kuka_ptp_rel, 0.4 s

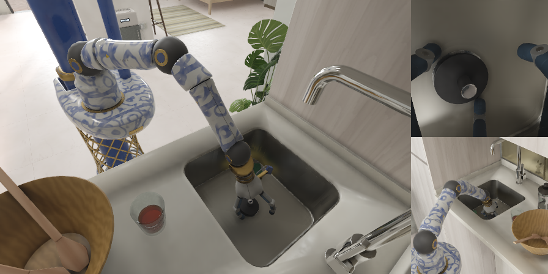R joints -28 71 -17 68 37 22 35, 703 216 27, 39 13 -91, 71 -68 20, 99, tips 0 -58 147, 50 29 147, -49 29 147. Torso joints 534. Camera 820 -145 710, -51 47 -72, 66 75 3

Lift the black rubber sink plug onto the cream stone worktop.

PTP_REL {A1 -0.16, A2 -0.39, A3 0.01, A4 0.46, A5 -0.03, A6 -0.09, A7 0.03}
GRIP(70.8)
SET_thumb({thumb_x 0.0, thumb_y 11.2, thumb_z 0.1})
SET_index({index_x -13.0, index_y -7.8, index_z 0.0})
SET_middle({middle_x 11.8, middle_y -6.5, middle_z -0.2})
